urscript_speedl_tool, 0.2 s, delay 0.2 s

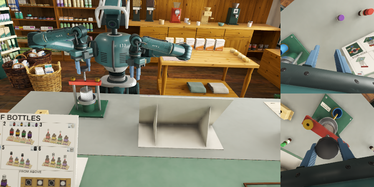R -303 414 1023, 0 100 0, 66 0 76, 52. L -17 455 1048, 0 100 0, 72 0 -70, 40. Base. Camera 688, 1 47 88, 100 -3 0

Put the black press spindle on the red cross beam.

speedl(in_tool([0.002, -0.002, 0.002, 0.00, 0.00, 0.00]), a=5) # right
rq_move(157) # right
speedl(in_tool([0.000, 0.000, 0.000, 0.00, 0.00, 0.00]), a=5) # left
rq_move(163) # left
set_base([0.000, 0.000, 0.00])
